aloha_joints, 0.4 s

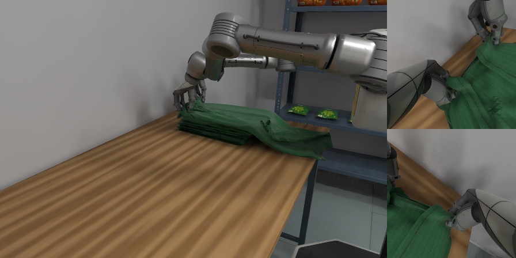R joints 71 32 -59 69 57 -78 48, 806 -144 81, -24 0 -97, 97 0 -24, 0, tips 17 43 135, 25 59 136, 6 58 136, -11 52 131. L joints 97 33 -107 81 76 -47 72, 774 36 77, -14 2 -99, -98 14 15, 2, tips 18 -46 131, 24 -64 134, 6 -64 135, -11 -61 132. Torso joints 654. Base. Camera 96 1095 475, 49 -80 -36, -85 -52 0
[1.689, 0.569, -1.864, 1.419, 1.322, -0.825, 1.252, 0.02, 0.018, -0.046, 0.131, 0.024, -0.064, 0.134, 0.006, -0.064, 0.135, -0.011, -0.061, 0.132, 1.239, 0.563, -1.022, 1.208, 0.997, -1.365, 0.843, 0.00, 0.017, 0.043, 0.135, 0.025, 0.059, 0.136, 0.006, 0.058, 0.136, -0.011, 0.052, 0.131, 0.654, 0.000, 0.000, 0.000]

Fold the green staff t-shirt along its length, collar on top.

[1.698, 0.564, -1.850, 1.398, 1.378, -0.850, 1.214, 0.00, 0.019, -0.059, 0.127, 0.023, -0.054, 0.131, 0.006, -0.057, 0.133, -0.011, -0.059, 0.132, 1.239, 0.576, -1.015, 1.236, 0.991, -1.371, 0.855, 0.00, 0.018, 0.055, 0.132, 0.024, 0.053, 0.133, 0.007, 0.054, 0.134, -0.011, 0.052, 0.131, 0.654, 0.000, 0.000, 0.000]
